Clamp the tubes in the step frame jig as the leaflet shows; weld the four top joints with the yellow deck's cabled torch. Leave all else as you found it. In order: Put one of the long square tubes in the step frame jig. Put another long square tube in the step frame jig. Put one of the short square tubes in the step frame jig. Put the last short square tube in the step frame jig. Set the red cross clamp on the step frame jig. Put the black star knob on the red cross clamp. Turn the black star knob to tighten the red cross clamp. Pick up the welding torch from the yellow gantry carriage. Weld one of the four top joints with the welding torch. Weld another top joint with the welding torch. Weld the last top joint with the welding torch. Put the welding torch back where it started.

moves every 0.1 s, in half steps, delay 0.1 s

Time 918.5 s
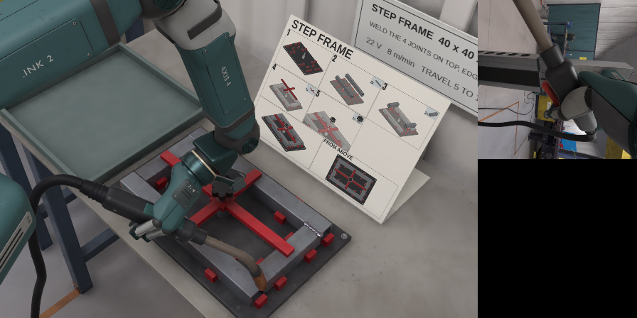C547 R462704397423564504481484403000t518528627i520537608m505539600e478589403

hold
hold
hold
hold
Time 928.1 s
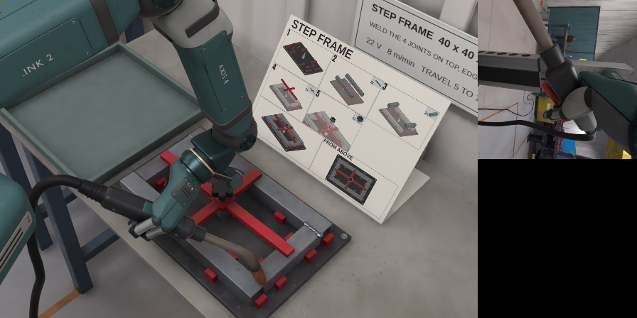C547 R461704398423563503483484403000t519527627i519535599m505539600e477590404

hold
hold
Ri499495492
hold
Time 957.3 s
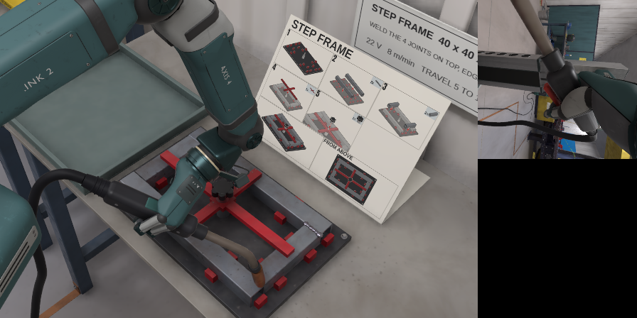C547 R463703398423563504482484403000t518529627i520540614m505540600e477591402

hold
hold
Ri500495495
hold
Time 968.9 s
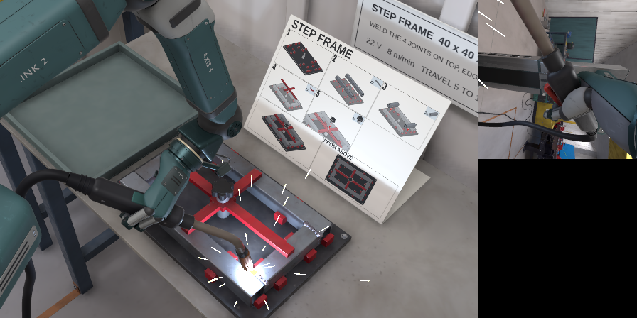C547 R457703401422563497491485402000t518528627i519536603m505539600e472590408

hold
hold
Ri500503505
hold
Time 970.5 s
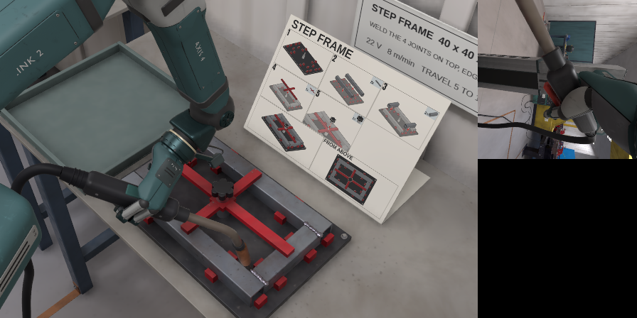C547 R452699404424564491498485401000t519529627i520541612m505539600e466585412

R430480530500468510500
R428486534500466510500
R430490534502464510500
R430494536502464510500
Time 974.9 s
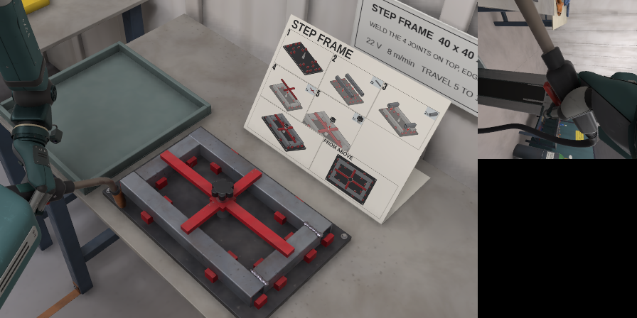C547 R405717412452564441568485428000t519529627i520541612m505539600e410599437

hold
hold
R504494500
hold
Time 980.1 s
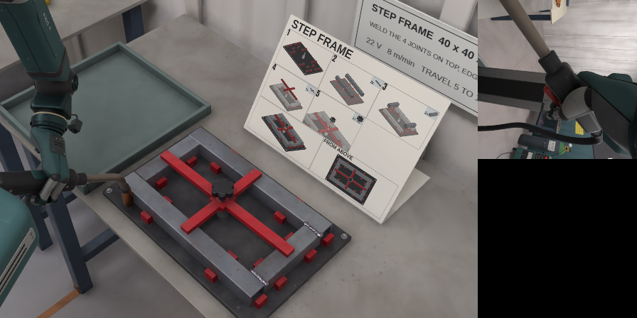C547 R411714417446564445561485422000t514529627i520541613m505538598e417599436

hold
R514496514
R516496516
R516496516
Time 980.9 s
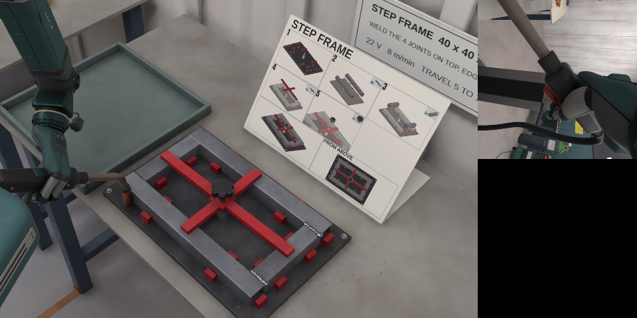C547 R411713418446564445561485422000t514529627i520541613m506538597e418598436

hold
R514498512498504504500
R516496514
R516496514
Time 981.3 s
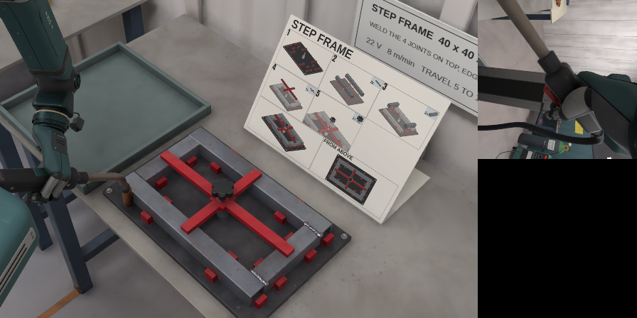C547 R412713418445564446560485422000t514529627i520541613m506538597e418598436

R514498514498504502500
hold
hold
hold
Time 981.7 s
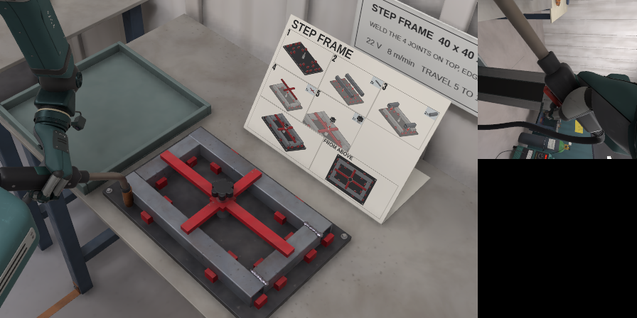C547 R412713419445564446560485421000t514529627i520541613m506538597e419598436

hold
hold
R514496514
hold
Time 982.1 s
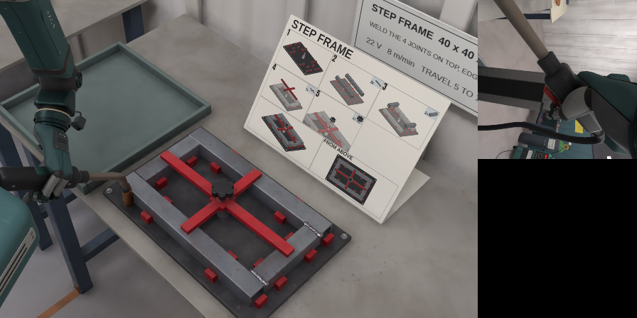C547 R412712419445564446560485421000t514529627i520541613m506538597e419598436

R514496514
R514498512498504502500
hold
hold
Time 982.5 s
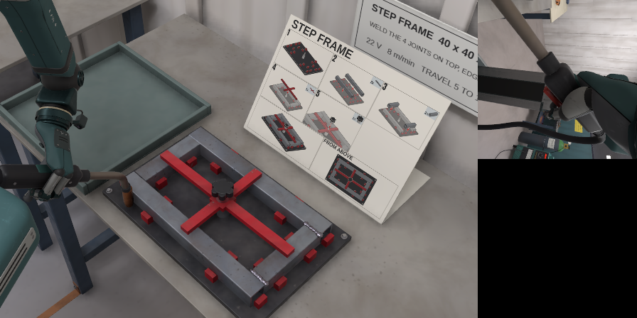C547 R412712419445564446560485421000t514529627i520541613m506538597e419598436

hold
hold
R512498512
R514500514
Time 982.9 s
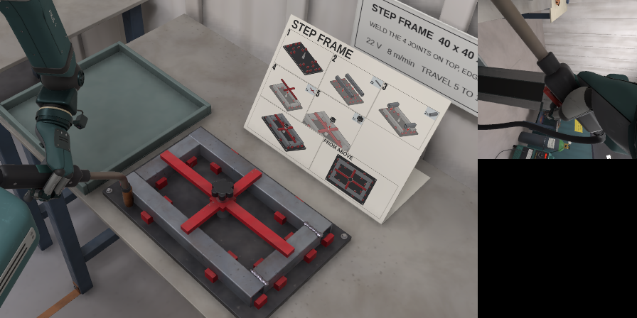C547 R412712419445564446559485421000t514529627i520541613m506538597e419598436

hold
R514500512
R514500512498504504500
hold
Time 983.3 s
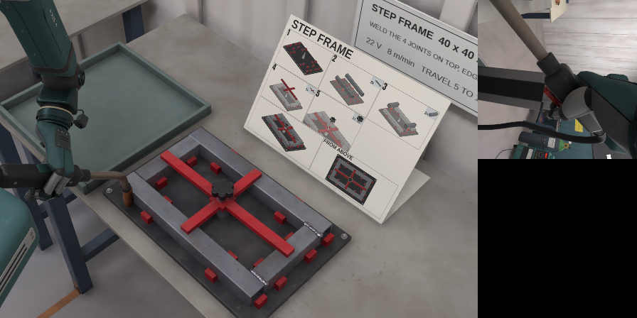C547 R413712420444564447559485421000t514529627i520541613m506538597e420598436

hold
hold
hold
R514498514
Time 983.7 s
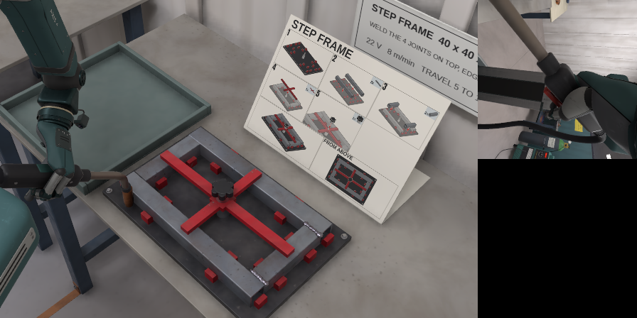C547 R413712420444564447559485421000t514529627i520541613m506538597e420598436

R516496516
R516496516498504502500
hold
hold
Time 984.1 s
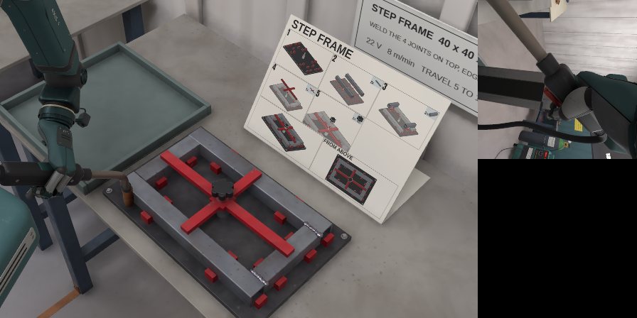C547 R413711420444564447559485420000t514529627i520541613m506538597e420598436

hold
hold
hold
R514498514
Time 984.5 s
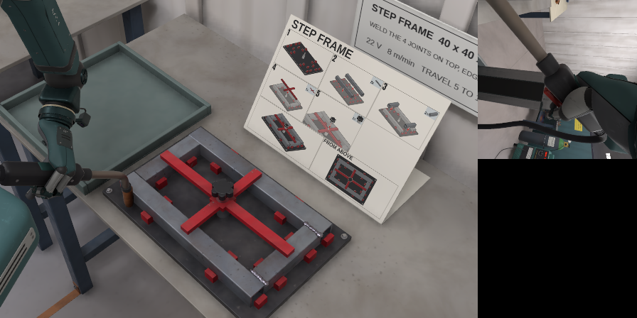C547 R413711420444564447559485420000t514529627i520541613m506538597e420598436

R516496516498504502500
R516496516
hold
hold
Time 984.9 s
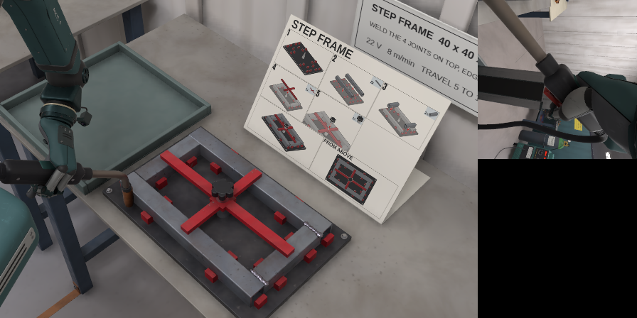C547 R414711421444563447558485420000t514530627i520541613m505538597e421597436

hold
hold
hold
R510502508
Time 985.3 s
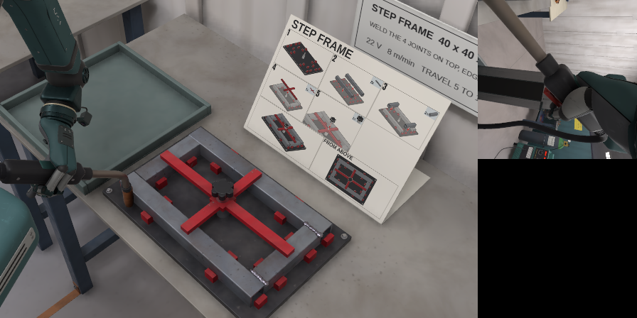C547 R414711421444563447558485420000t514530627i520541613m505538597e421598436

R504506504500500502500
R500508500500498502500
R496508496498498502500
R494502492498496502500
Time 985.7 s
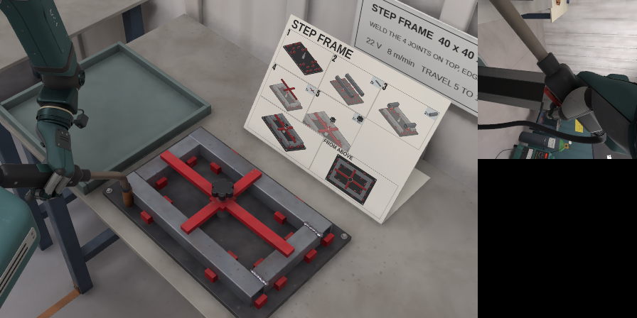C547 R412713419445564446560485421000t515530627i520541613m505538597e419598436

R490492488498496504500
R490474486496496504500
R490458488498496502500
R486448492498494502500i500501502
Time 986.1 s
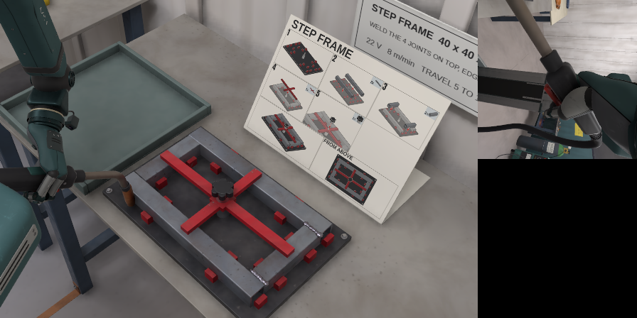C547 R410709417448565444563485424000t519530627i520541613m505538598e415593435

R486444500496494504500i500502503
R492452518t497510498i500503503
R502464534i500503502
R514482542496504506500t496510498i499501501
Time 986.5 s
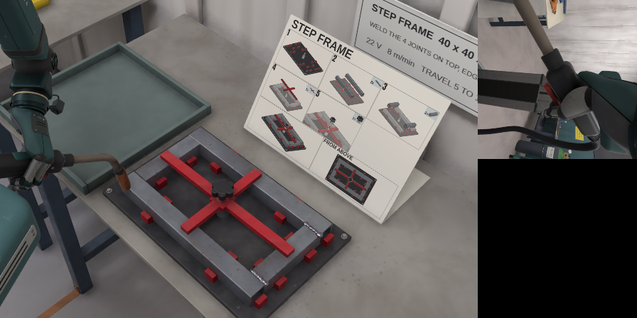C547 R407701420451566443565484426000t520530627i521544616m505538598e412586433

R520496542496506506500i499498499
R522502540496506508500i500496497
R520502536496504508500
R514500522
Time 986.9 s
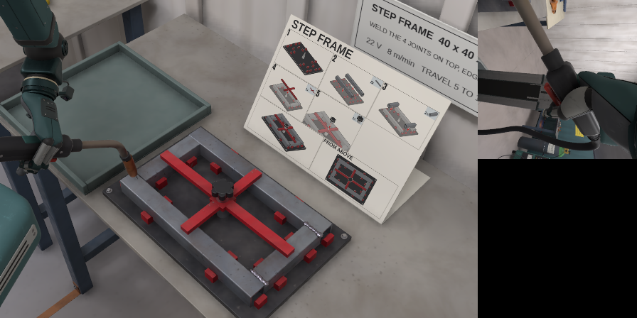C547 R410702429448566445562485423000t520530627i520541614m505538598e415590435

R510496508496502506500
hold
hold
R506494500496500508500
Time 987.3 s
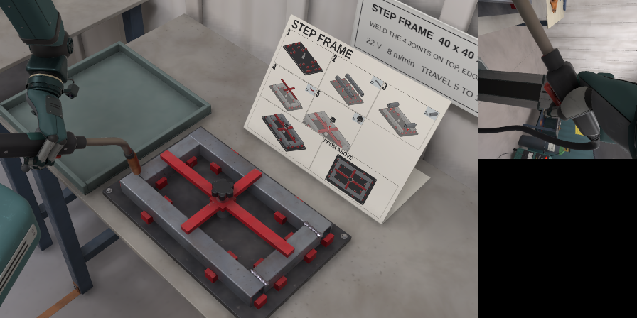C547 R410702429448566445562484423000t520530627i520541614m505538598e415591435

hold
hold
hold
hold
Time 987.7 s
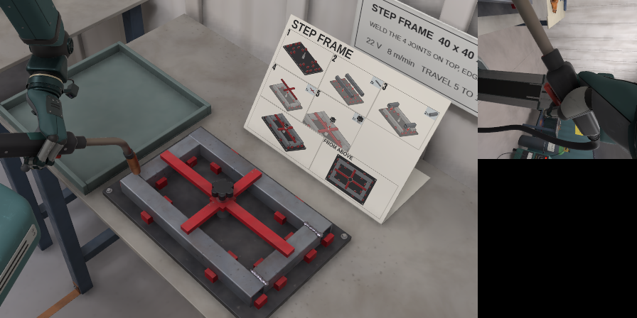C547 R410702429448565445562485423000t520530627i520541614m505538598e415591435

hold
hold
hold
hold
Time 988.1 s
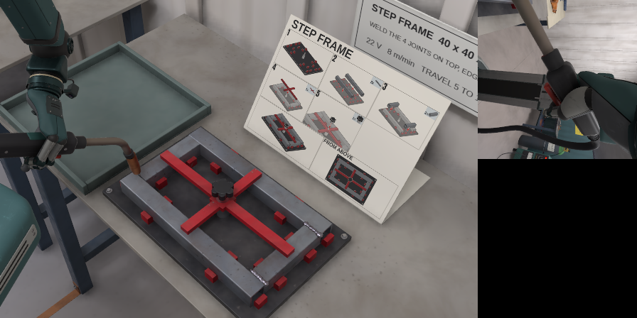C547 R410702429448565445562485423000t520530627i520541614m505538598e415591435

hold
hold
hold
hold
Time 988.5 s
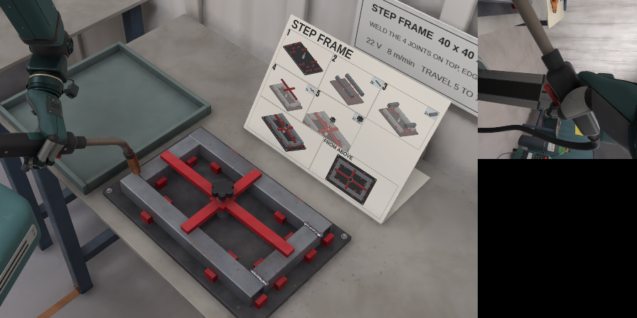C547 R410702429448565445562485423000t520530627i520541614m505538598e415591435

hold
hold
hold
hold
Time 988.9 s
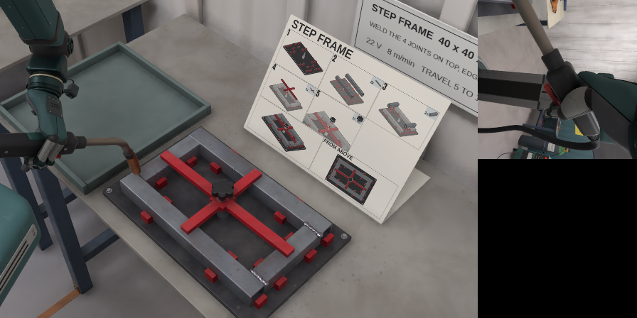C547 R410702429448565445562485423000t520530627i520541614m505538598e415591435

hold
R504494500
R496500504496498508500
R490506508496496508500
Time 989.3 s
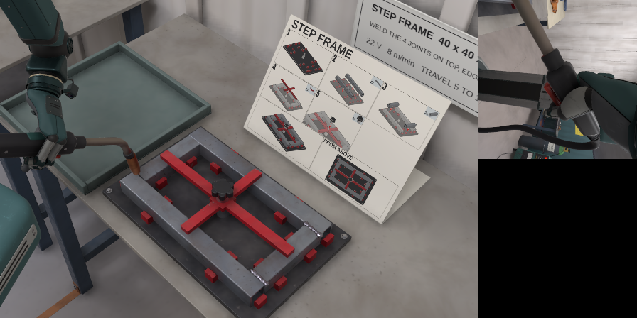C547 R409702430449565444563485424000t520530627i520541614m505538598e414592435

R492504508
R500498504496500506500
R506494500
hold
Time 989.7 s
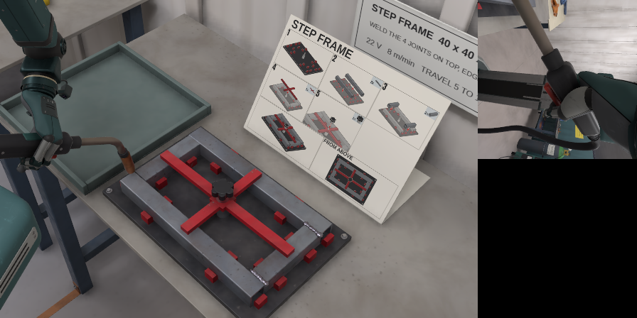C547 R408704431450565443565485425000t520530627i520541614m505538598e413594435

hold
hold
hold
hold
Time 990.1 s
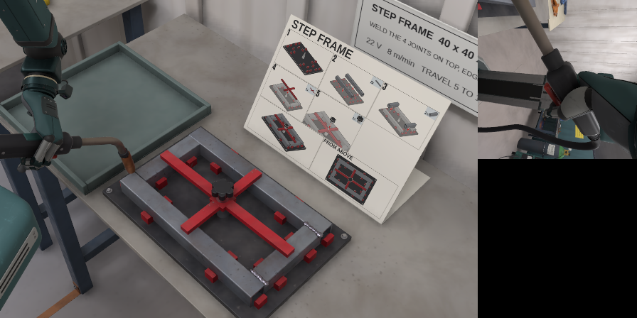C547 R408704431450565443564485425000t520530627i520541614m505538598e413594435

hold
hold
hold
hold
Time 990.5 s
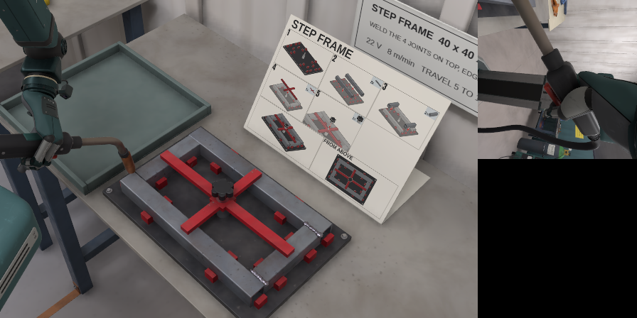C547 R408704431450565443564485425000t520530627i520541614m505538598e413594435

hold
R506494500
R508494500
hold
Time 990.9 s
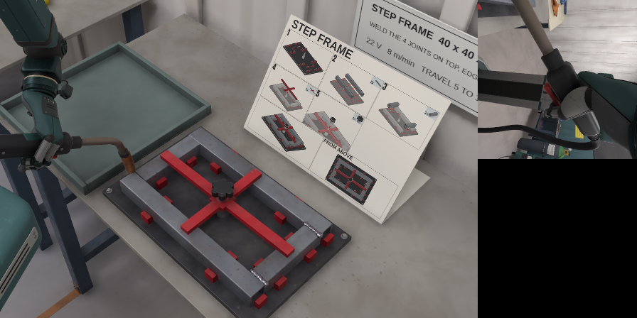C547 R408704431450565444564485425000t520530627i520541614m505538598e413594435

hold
hold
Ri499493494
hold
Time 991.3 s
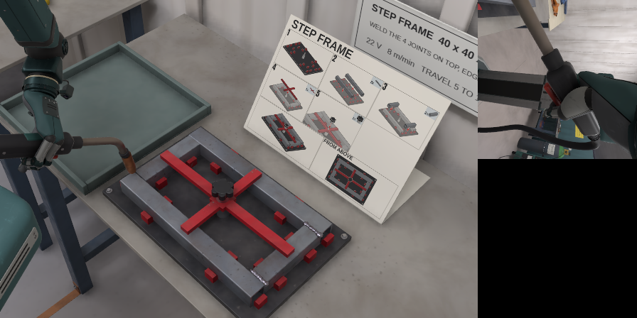C547 R408704431450565444564485425000t520530627i520539612m505538598e413594435

Ri499495495
R506494500i500497497
hold
Ri500498498
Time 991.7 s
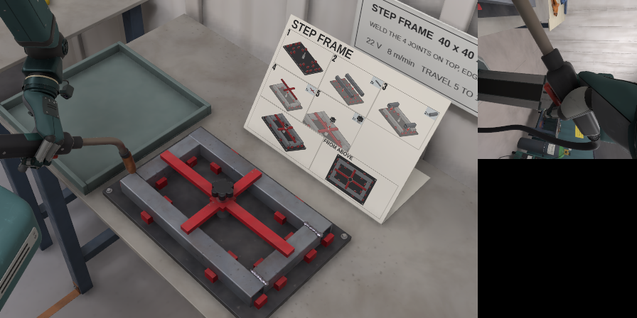C547 R408704431450565444564485425000t519530627i520539611m505538598e413594435

hold
hold
hold
Ri499494494
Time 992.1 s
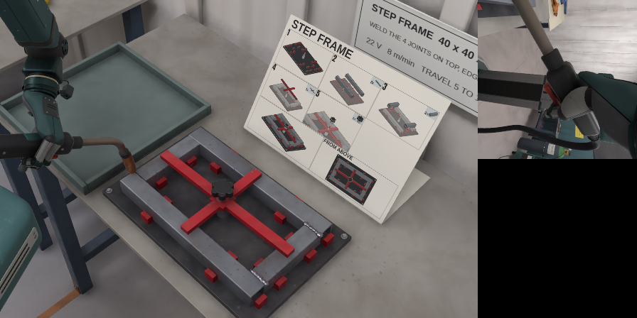C547 R408704431450565444564485425000t519530627i520539611m505538598e413594435

hold
hold
hold
hold
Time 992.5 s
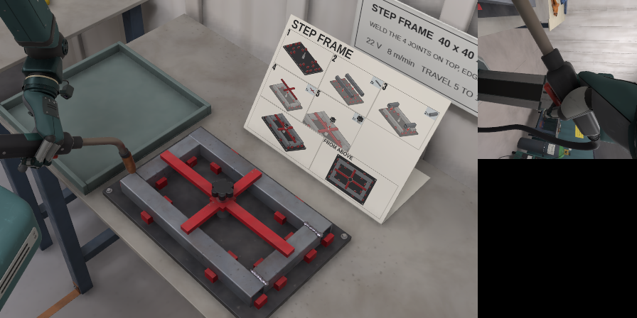C547 R408704431450565444564485425000t519529627i520538610m505538598e413594435

hold
hold
hold
hold
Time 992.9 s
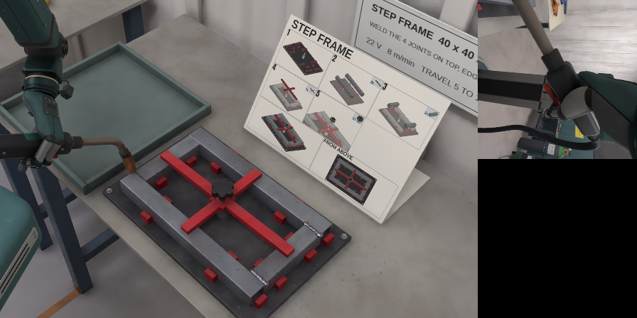C547 R408704431450565444564485425000t519529627i520538610m505538598e413594435

Ri499494494
hold
hold
hold
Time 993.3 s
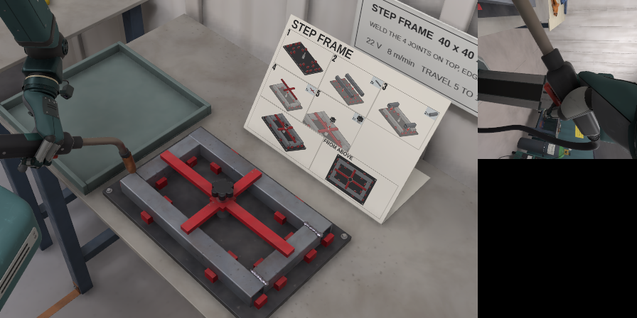C547 R408704431450565444564485425000t519529627i520538609m505538598e413594435

hold
hold
hold
hold
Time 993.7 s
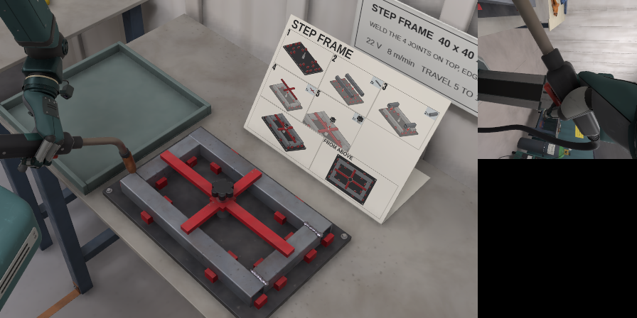C547 R408704431450565444564485425000t519529627i520538609m505538598e413594435

hold
Ri499495493
Ri499494493
hold
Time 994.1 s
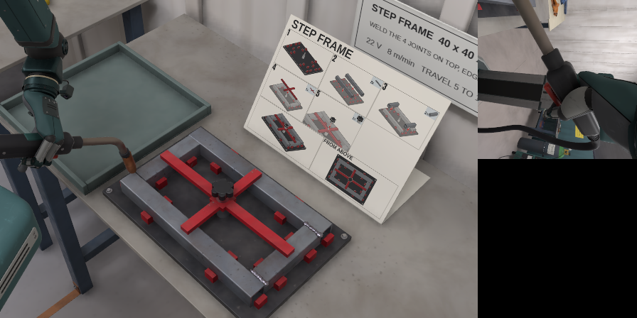C547 R408704431450565444564485425000t519529627i520538608m505538598e413594435

Ri500495495
hold
hold
hold
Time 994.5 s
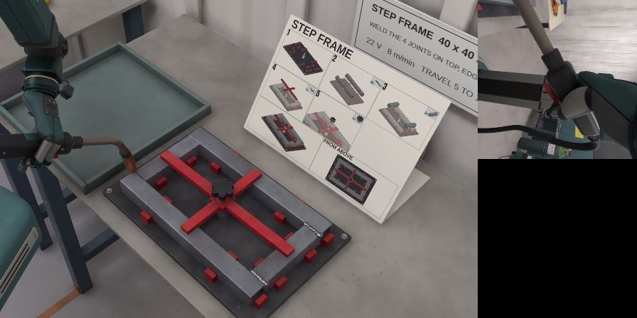C547 R408704431450565444564485425000t519529627i520538608m505538598e413594435

hold
hold
R504494500
hold
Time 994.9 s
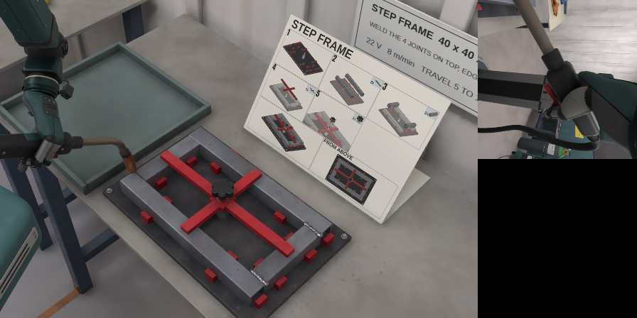C547 R408704431450565443564485425000t519529627i520538608m505538598e413594435

R504494500
hold
hold
Ri499494493
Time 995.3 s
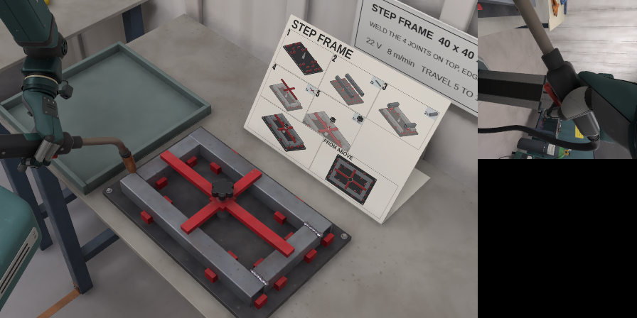C547 R408704431450565443564485425000t519529627i520537608m505538598e413594435

hold
hold
hold
Rt497511498
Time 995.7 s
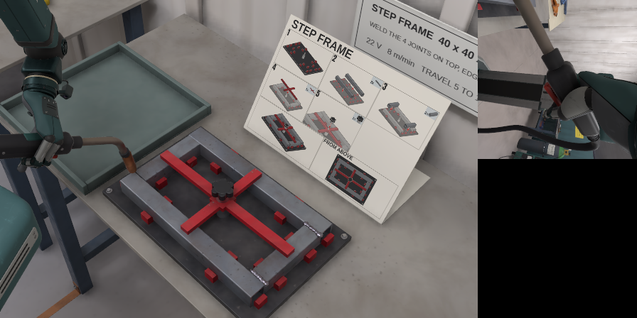C547 R408704431450565443564485425000t519529627i520537607m505538598e413594435

Rt497512498
hold
hold
hold
